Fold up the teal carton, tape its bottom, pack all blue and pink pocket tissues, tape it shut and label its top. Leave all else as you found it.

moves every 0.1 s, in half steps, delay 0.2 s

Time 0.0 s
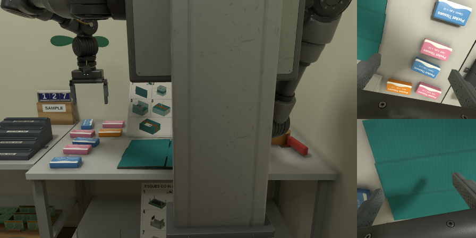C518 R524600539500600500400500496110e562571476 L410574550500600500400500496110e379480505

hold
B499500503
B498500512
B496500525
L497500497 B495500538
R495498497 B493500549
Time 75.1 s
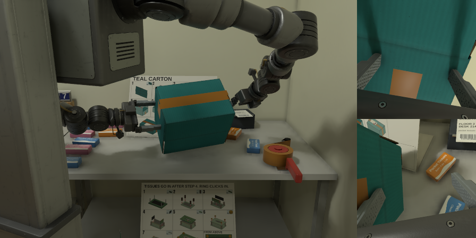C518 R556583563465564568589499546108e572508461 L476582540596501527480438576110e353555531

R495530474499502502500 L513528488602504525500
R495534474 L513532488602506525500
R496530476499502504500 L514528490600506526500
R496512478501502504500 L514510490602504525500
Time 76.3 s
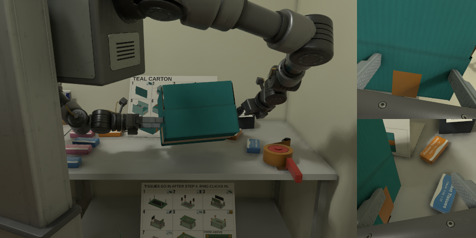C518 R561590550471564571592499538107e576510448 L480590534599511513516463408110e366546543

R490586492 L508582498522506544500
R487576499 L506572500502502524500
R488550503 L505546505499500511500
R497522503 L496520499
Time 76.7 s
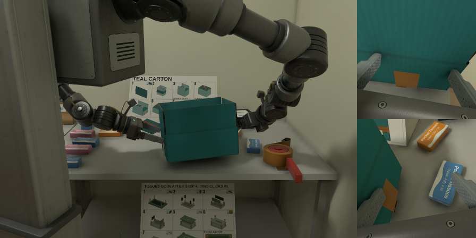C518 R562603547472564572593500537108e573517448 L480603532591539514516500401110e371540548

R507506502 L485504498
R519500503 L476500494
R528498505 L472502495e470504495
R519500503 L481500497
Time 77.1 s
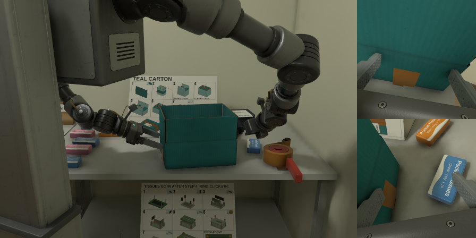C518 R562608548471564571593500538110e571522450 L478607532590541514516500401110e372541547

R509500502
hold
hold
R516468500 L480470487
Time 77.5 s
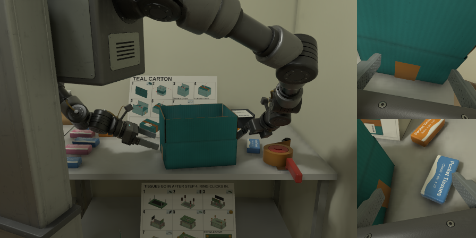C518 R566608548471564571593500538110e570522452 L475607532590541514516500401110e367541547

R531434498 L460438473
R531404494 L456416458
R513400486 L468418448
R497392482 L484442461
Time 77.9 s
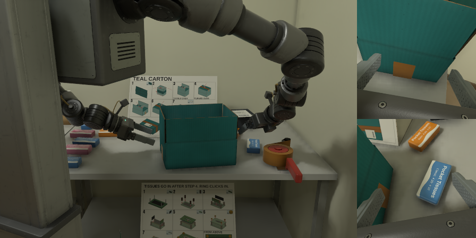C518 R570600548471564571593500538110e572518450 L470599529590541514516500401110e363539548

R484392479
R476400479 L501496498
R475412482
R480436487
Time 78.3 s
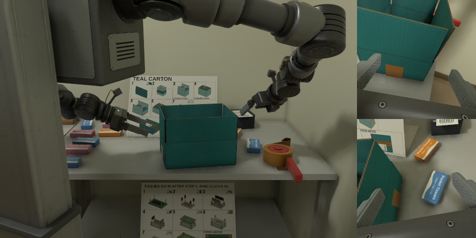C518 R569579545471564571593500537110e579505441 L467590522590541514516500401110e358537549

R487458491
R495480495
hold
hold
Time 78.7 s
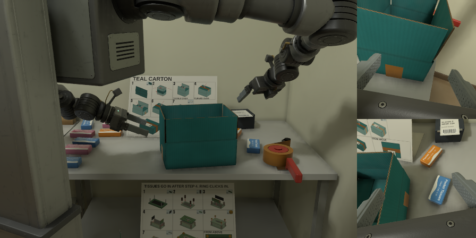C518 R565568542471564571593500538110e582498435 L467590522590541514516500401110e358537549

hold
hold
hold
hold
L498500501
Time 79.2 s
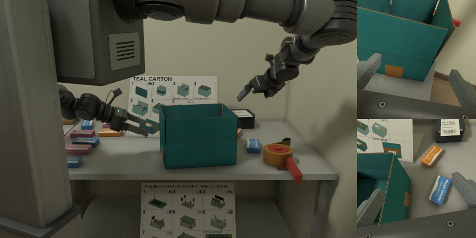C518 R565567542471564571593500538110e582497435 L467590522590541514516500401110e358537549

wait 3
B501500504
B503500516
B506500533
R495500505 L497502503 B510500549
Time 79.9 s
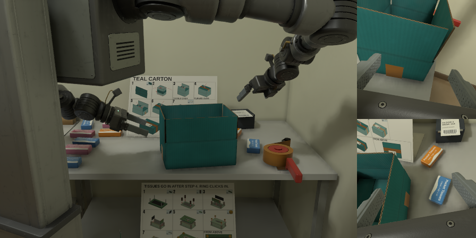C518 R565567542471564571593500538110e582497435 L467590523590541515516500401110e358537549

L495502505 B513501562
B514501571
R497500505e500492506 B514501574
B514501571
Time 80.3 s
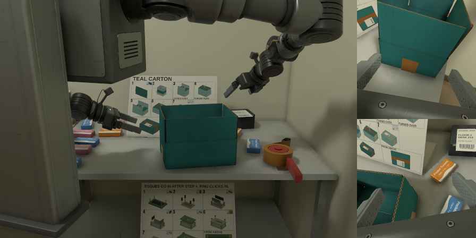C518 R551567562462564567587500549110e582497458 L456590531588541526528500404110e345537543

B513501565
B511501554
R501500498 B508500540
B505500522
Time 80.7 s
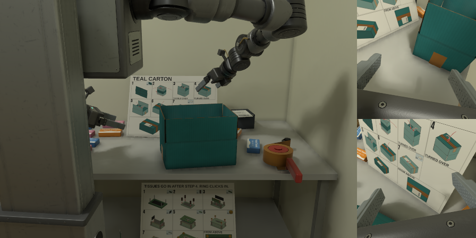C518 R524567591449564558576500565110e574496495 L437590541581541542546500411110e326537531

R505498495 L503498497
R507498494
hold
hold
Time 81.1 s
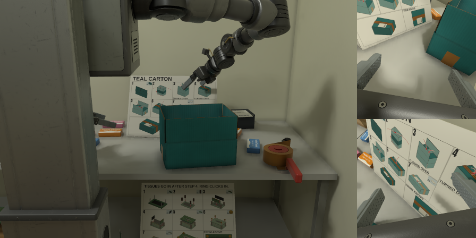C518 R511568601445564554570500571110e570496509 L429590544577541549553500415110e319537525

hold
hold
hold
hold
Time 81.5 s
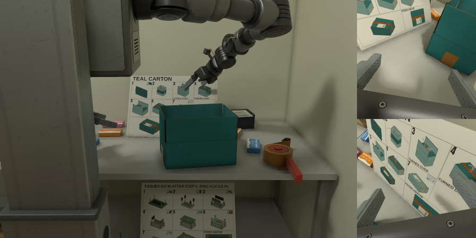C518 R512567600445564554570500571110e570496508 L430590544577541549553500415110e319537525

R550528487483512498462
R599556474464524495500
R634574465453532494500
R632572466452532492500
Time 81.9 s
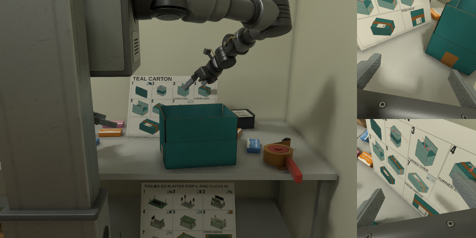C518 R515569600446566553572502570106e570496508 L430590544577541548553500415110e319537525

R631576464454534489500
R626578459453538487500
R616578445455540485500
R608576431456544482500
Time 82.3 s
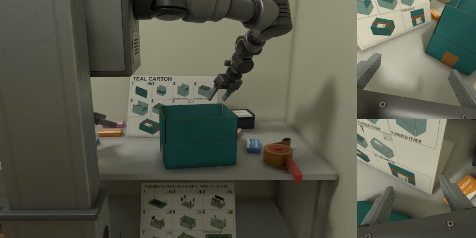C518 R541583593460583540586517549072e570496509 L430590544577541549553500415110e319537525

R595570413458546480500
R585564397459548478500
R567552400462548475500
R551544410467544476500
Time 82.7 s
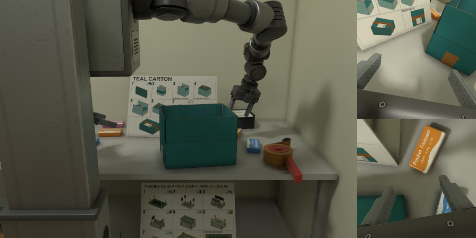C518 R562598580479595522597518517072e567499512 L430590544577541548553500415110e319537525

R531530438474532480500
R519520462482520488500e490502509
R508510481492510494500
hold
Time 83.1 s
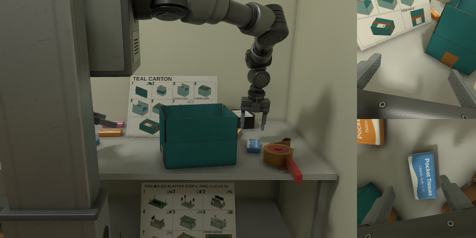C518 R573607563497600504599504485072e567502511 L430590544577541548553500415110e319537525

hold
R500498500
hold
hold
